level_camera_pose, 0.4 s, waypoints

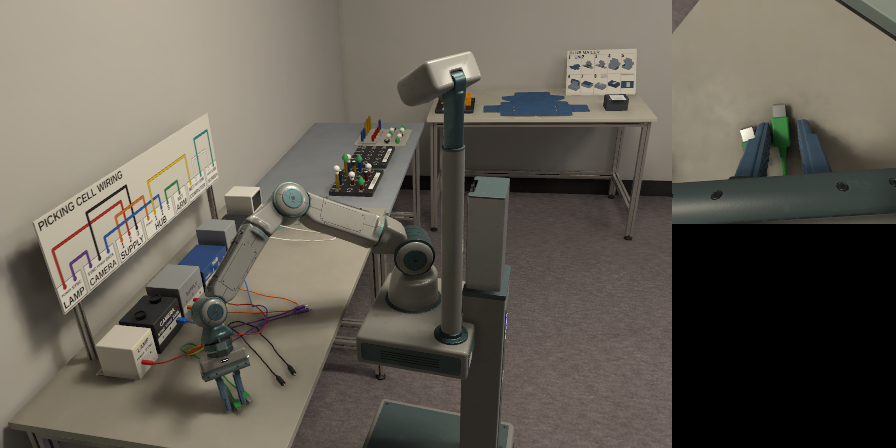R -316 965 1053, 20 89 -40, -89 0 -46, 26. Base. Camera 980, -3 44 90, 100 8 0
R421741513520589460411500454026 B500500500

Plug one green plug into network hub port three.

R421741513520590460411500454000
